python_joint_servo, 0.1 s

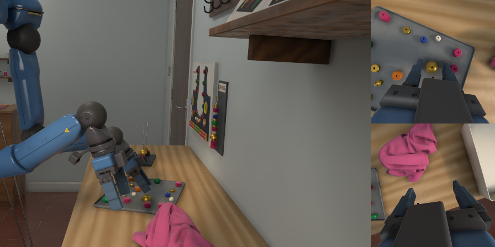R joints 2 10 114 1 -104 -2, 540 -230 164, 34 0 -94, 0 -100 0, 94. L joints -11 0 102 -10 -68 17, 557 162 58, 57 5 -82, 9 -100 0, 50. Torso joints 712. Camera 720 -1113 515, -2 99 -16, 100 3 5
right.servo_j([0.038, 0.177, 1.994, 0.014, -1.820, -0.032])
right.gripper.move(0.094)
left.servo_j([-0.184, 0.001, 1.775, -0.170, -1.191, 0.292])
left.gripper.move(0.050)
torso.move(0.712)

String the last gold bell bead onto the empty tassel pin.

right.servo_j([0.038, 0.177, 1.995, 0.014, -1.820, -0.032])
left.servo_j([-0.183, 0.010, 1.705, -0.173, -1.131, 0.301])
